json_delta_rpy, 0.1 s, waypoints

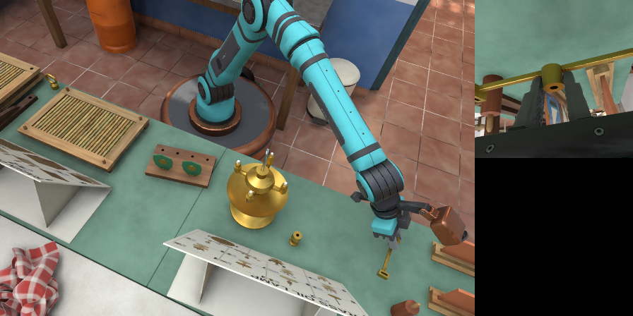R 623 739 87, 12 56 -82, -97 23 1, 23. Camera 1095 395 890, -56 -14 -81, -34 94 8

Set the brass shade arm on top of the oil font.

{"arm": {"position": {"x": 6.5, "y": -36.0, "z": 31.7}, "rotation": {"roll": -0.1, "pitch": -0.7, "yaw": -7.9}, "grip": 0.00}}
